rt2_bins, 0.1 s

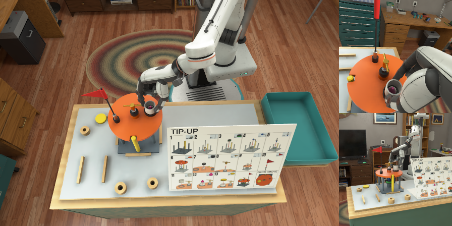R 482 -480 193, 30 -24 -92, -64 -77 -1, 20, tips 21 38 176, 22 97 178, 9 62 91, -14 58 81, -31 59 74. Camera 920 -484 892, -48 9 -87, 20 98 -1

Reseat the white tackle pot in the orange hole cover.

0 127 128 130 129 123 128 245 128 128 128 128 128 128 128 128 128 128 128 128 128 128 128
